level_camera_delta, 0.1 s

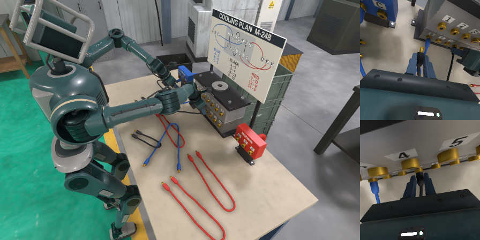R 140 740 907, 41 89 20, 44 0 -90, 20. L -2 675 1032, 58 81 12, 42 -17 -89, 16. Base. Camera 808, 0 67 75, 100 -1 0

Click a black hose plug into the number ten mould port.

R500500500500500500508 L499499500500500500484 B500500500
